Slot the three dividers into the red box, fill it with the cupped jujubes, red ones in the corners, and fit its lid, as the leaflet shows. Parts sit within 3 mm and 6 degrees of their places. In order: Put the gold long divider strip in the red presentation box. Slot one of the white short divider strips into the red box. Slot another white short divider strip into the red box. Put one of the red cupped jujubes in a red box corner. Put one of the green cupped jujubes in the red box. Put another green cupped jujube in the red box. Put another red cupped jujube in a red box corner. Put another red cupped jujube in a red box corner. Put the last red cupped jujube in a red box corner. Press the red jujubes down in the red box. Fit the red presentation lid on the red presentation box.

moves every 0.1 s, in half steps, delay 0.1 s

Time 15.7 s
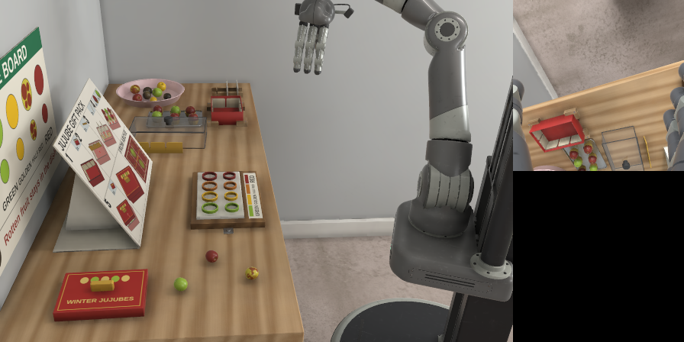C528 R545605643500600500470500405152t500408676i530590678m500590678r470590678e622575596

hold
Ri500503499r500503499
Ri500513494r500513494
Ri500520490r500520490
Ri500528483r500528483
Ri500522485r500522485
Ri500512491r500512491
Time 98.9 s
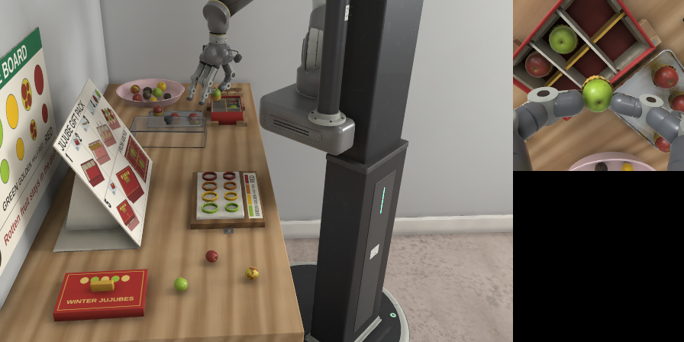C528 R469653697496600496434494425024t500474658i530596676m500522660r470595676e552531679

R510534500500498500500
R502544500
R500538498
R500526498t500503499m500495498
R500512498t500501500m500498500
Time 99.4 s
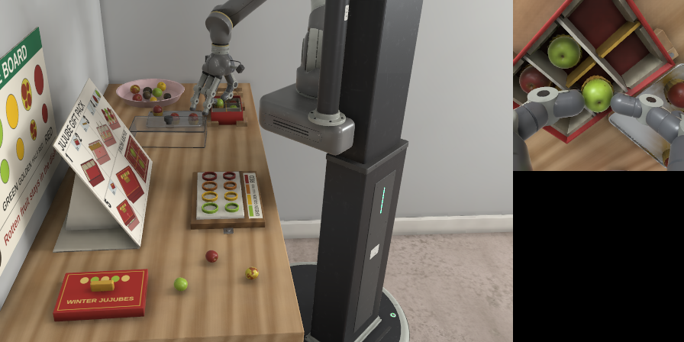C528 R471663697496600496435494424024t500474658i530596676m500522660r470595676e551535682

Rt500499500m500501500
Rt500498500m500502500
R500500500i500502499m500503500r500502499
Rt500499500i500515491m500502500r500515492
Ri500521488r500522487
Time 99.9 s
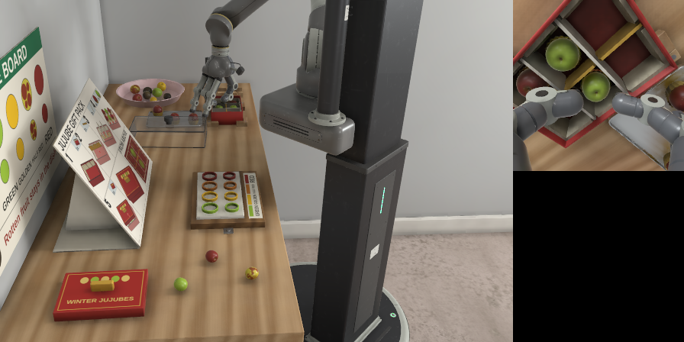C528 R471664697496600496435494424028t500473658i530597676m500524660r470596676e551535682

Ri500522486r500522486
Ri500514490r500514489
Rr500509493
Ri500505495r500504496
R498498498
R498484498i500504497r500505496e506496498
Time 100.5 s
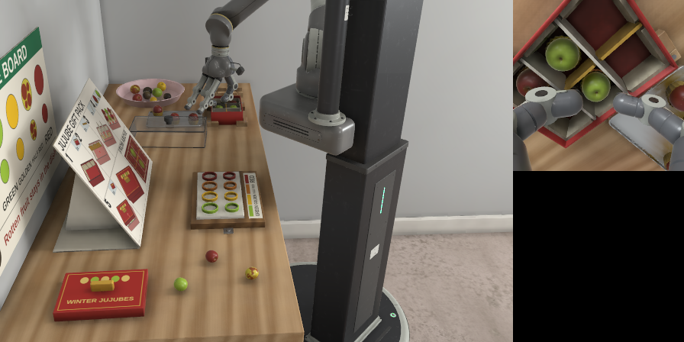C528 R471664697496600496435494424028t500473658i530622660m500524660r470620661e551535682

R494468500500502500500t500499500i500503497m500502500e508488492
R478462499500510500500i500504496e496486490
R458462498498518500500
R436464497498526502500t500499500
R422468498498532504500
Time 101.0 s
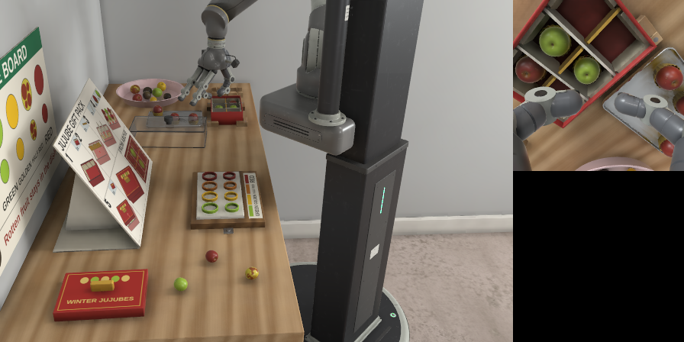C528 R464655696495600496428494431031t500472658i530624657m500526660r470625657e547533681

R416476496496534502500
R412484494496534504500
R410492496498532504500
R412496496498532504500e440522503
R420502498500530504500e446524505
